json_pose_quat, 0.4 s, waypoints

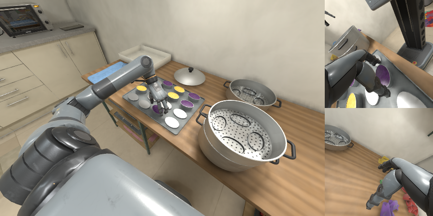R 400 -442 309, 1 0 -100, 90 -43 1, 96, tips 17 -13 122, 29 106 123, 6 107 125, -18 107 121. L 449 256 54, -1 -2 -100, 37 93 -2, 87, tips 17 6 123, 28 -95 127, 6 -99 125, -13 -40 67. Base. Camera 118 38 501, 57 32 -76, 49 -87 0
{"right": {"position": [0.400, -0.442, 0.309], "rotation": [0.002, 0.845, 0.535, 0.001], "gripper": 0.096, "thumb": [0.017, -0.013, 0.122], "index": [0.029, 0.106, 0.123], "middle": [0.006, 0.107, 0.125], "ring": [-0.018, 0.107, 0.121]}, "left": {"position": [0.449, 0.256, 0.054], "rotation": [0.002, -0.187, -0.982, 0.009], "gripper": 0.087, "thumb": [0.017, 0.006, 0.123], "index": [0.028, -0.095, 0.127], "middle": [0.006, -0.099, 0.125], "ring": [-0.013, -0.040, 0.067]}, "base": [0.000, 0.000, 0.000]}

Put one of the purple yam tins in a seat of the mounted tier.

{"left": {"position": [0.449, 0.255, 0.034], "rotation": [0.002, -0.188, -0.982, 0.009], "thumb": [0.017, 0.006, 0.124], "index": [0.028, -0.099, 0.124]}}
